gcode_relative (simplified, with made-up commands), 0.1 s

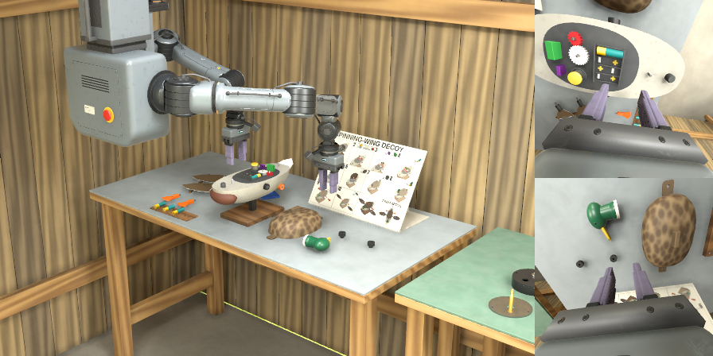R 537 -400 982, 0 0 -100, 1 100 0, 33. L 470 -33 1023, 0 0 -100, -100 0 0, 53. Base. Camera -1512 -1988 1941, 70 63 -34, 67 -74 -1

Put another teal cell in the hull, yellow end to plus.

T2 G91 G1 X-12.1 Y17.6 Z-7.4 A0.0 B0.0 C0.0 S64.8
